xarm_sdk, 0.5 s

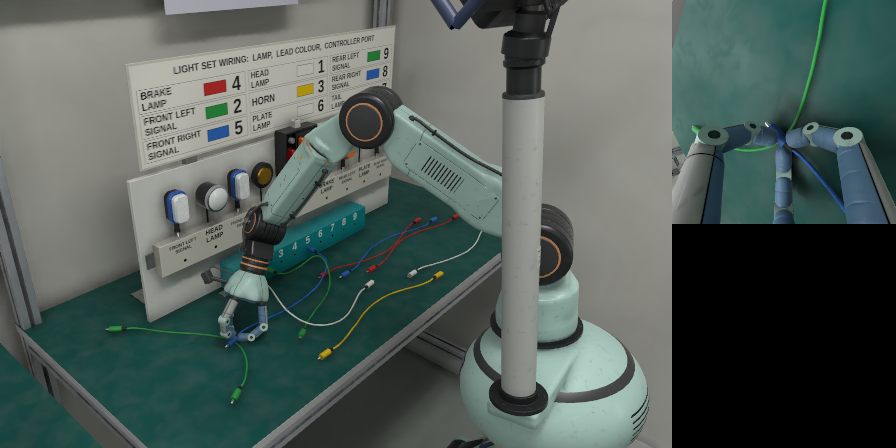R 472 288 7, -9 51 -86, 15 -84 -51, 11, tips 0 -16 132, 10 6 133, -12 7 132. Base. Camera -292 937 774, 54 -71 -44, -79 -62 2
arm.set_servo_cartesian([472.5, 288.2, 6.8, -149.1, 0.0, 10.0])
arm.set_gripper_position(68)
arm.move_thumb(0.0, -16.0, 132.2)
arm.move_index(9.9, 5.6, 132.7)
arm.move_middle(-12.0, 6.6, 132.5)
base.move(0.0, 0.0, 0.0)

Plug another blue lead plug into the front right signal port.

arm.set_servo_cartesian([471.7, 288.4, 34.5, -149.1, 0.0, 10.0])
arm.set_gripper_position(0)
arm.move_thumb(0.0, -11.5, 130.1)
arm.move_index(5.1, 3.0, 129.5)
arm.move_middle(-5.3, 2.9, 128.9)
base.move(0.1, 0.0, 0.0)
